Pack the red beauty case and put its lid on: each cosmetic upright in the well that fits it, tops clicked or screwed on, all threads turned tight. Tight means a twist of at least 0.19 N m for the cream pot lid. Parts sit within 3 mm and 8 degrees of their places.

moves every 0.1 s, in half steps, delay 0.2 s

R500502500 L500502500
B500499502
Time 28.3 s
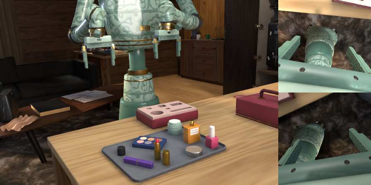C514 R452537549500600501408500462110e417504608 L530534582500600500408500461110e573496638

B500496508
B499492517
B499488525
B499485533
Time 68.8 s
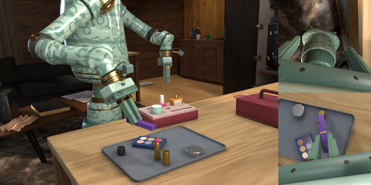C514 R492565443541587473445500417015e409510497 L530569608500600500503500400110e516513679

R524500570524512527500
R525498571524512527500
R524498572524514527500
R524498572524512524500
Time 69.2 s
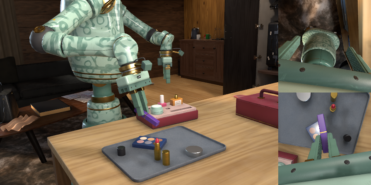C514 R497564458520597485437501423015e415504486 L530569608500600500503500400110e516513679

R524496572525512526500
R524494572527512524500e575460449
R527494573527512524500e576462457
R527494573528512523500
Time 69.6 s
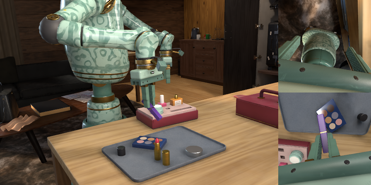C514 R502563474500600500429500429015e429496473 L530569608500600500503500400110e516513679

R527492575528514523500
R527492573527514522500
R526492568527512519500e580454482
R525492561525512516500e564468491
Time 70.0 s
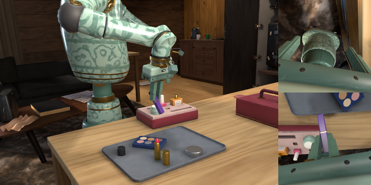C514 R507561490483597520423500437015e447487465 L531569608500600500503500400110e516513679

R524492554523512514500e543500500
R522494550522512513500e524538509
R524494554523510514500
R527492564526510514500
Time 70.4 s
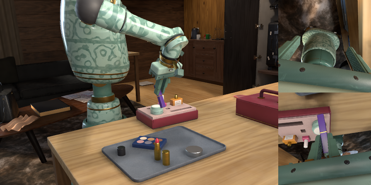C514 R512559503474589538417500444015e461482463 L531569608500600500503500400110e516513679

R530490570529512515500
R529490573530514516500
R527502564528512513500
R521530548521510508500
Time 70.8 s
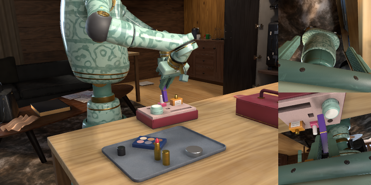C514 R518557517468576557413500451015e467496468 L531569608500600500503500400110e516513679

R514546531514506507500
R506544513
R500532503
R499518501
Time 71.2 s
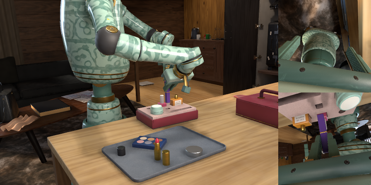C514 R522563526466564569410500456015e472507474 L531569608500600500503500400110e517513679

hold
hold
R499504499e496500501
R497510497499502501500
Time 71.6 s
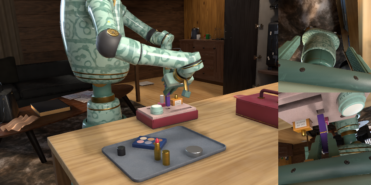C514 R522566527467565569410501456015e472510476 L531569608500600500503500400110e516513679

R496514498
R500514500500500500500
R500516500
R500516500
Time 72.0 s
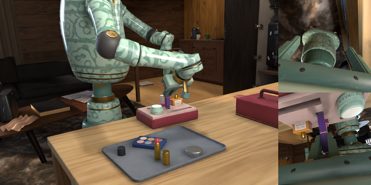C514 R521567526467565569410500457015e472511477 L530569608500600500503500400110e516513679

R500512500
hold
hold
hold
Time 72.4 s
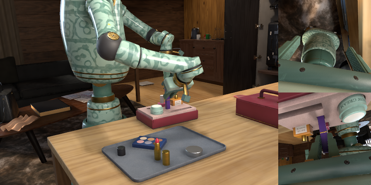C514 R522570526467565569410500457015e472512478 L531569608500600500503500400110e516513679

R497516500
R500530500
R500534500
R500530500
R500522500
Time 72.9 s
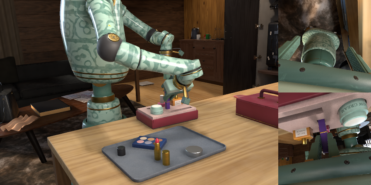C514 R521573526467565569410500457015e473514479 L531569608500600500503500400110e516513679

R500516500
hold
hold
R500504500499500499518
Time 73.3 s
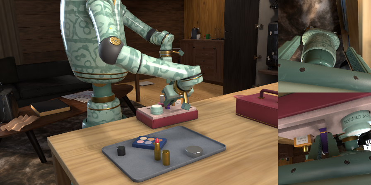C514 R521578526467565569410500457015e473516481 L531569608500600500503500400110e516513679

hold
hold
hold
R500496500
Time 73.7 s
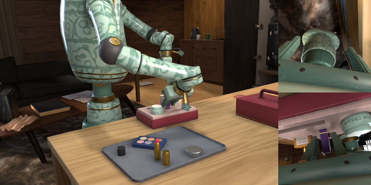C514 R521578526467565568410500457033e473516481 L531569608500600500503500400110e516513679

R500470500
R498442494500498500500
R491436465495492497500e490450461
R483450432489484494500e488444460
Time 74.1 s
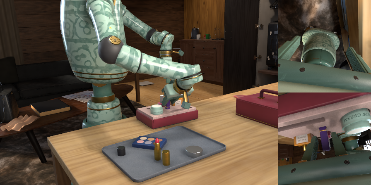C514 R522575526467565568410500457033e473514480 L531569608500600500503500400110e516513679

R477476408485478492500e491446465
R475498396484476490500e490454474
R474510389482474489500e489460478
R474512389482474489500e486462481
